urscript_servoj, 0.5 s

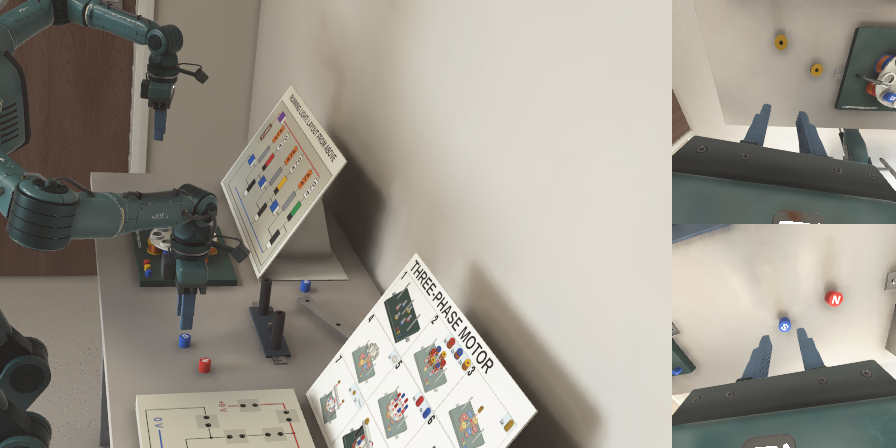R joints 89 67 -101 107 86 -78 41, 424 -328 61, -1 1 -100, -1 -100 -1, 36. L joints 113 58 -111 107 101 -86 34, 439 281 177, 0 0 -100, -21 -98 0, 37. Torso joints 344. Base. Camera 188 -1735 896, 30 86 -41, 95 -27 13
servoj([1.5455, 1.1668, -1.7674, 1.8686, 1.5090, -1.3620, 0.7190]) # right
rq_move(171) # right
servoj([1.9787, 1.0176, -1.9374, 1.8702, 1.7637, -1.4986, 0.5941]) # left
rq_move(170) # left
set_torso([0.344])
set_base([0.000, 0.000, 0.0000])

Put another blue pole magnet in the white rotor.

servoj([1.5015, 1.1485, -1.7792, 1.8336, 1.4834, -1.3150, 0.7098]) # right
